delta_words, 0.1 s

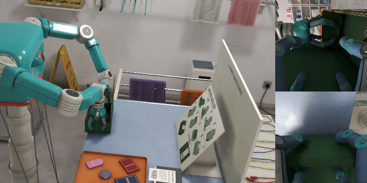R -120 1046 1463, 1 100 1, -70 0 71, 56, tips 0 -38 123, 38 0 123, 0 31 123, -34 0 123. L -117 983 1636, 0 16 -99, -70 70 11, 78, tips 0 46 123, 46 0 123, 0 -46 124, -46 0 123. Base. Camera 1087, 4 49 87, 100 -9 0

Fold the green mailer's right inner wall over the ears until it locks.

R right 1 down 6 near 1 tipnear 1 close 7t500506499i492500499m500498498r506500498 L left 3 down 13 away 2 tipleft 1 open 11t500511499i500500500m500500500r487500499 B500500500
